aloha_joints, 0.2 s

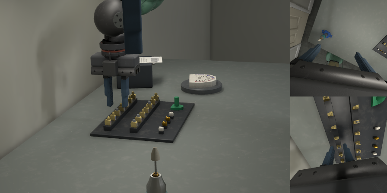R joints -57 133 35 92 113 -61 -44, 830 -441 55, 0 0 -100, -96 29 0, 28. L joints 108 33 -90 97 -74 97 -115, 773 72 319, 0 0 -100, 0 -100 0, 110. Torso joints 606. Base. Camera 762 698 437, 0 -95 -31, -100 1 -4
[1.883, 0.579, -1.576, 1.700, -1.296, 1.696, -2.004, 1.00, -1.003, 2.322, 0.617, 1.609, 1.971, -1.071, -0.772, 0.26, 0.606, 0.000, 0.000, 0.000]

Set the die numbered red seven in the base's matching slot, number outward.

[1.883, 0.579, -1.576, 1.700, -1.297, 1.696, -2.004, 1.00, -1.017, 2.323, 0.614, 1.610, 1.959, -1.050, -0.766, 0.20, 0.606, 0.000, 0.000, 0.000]
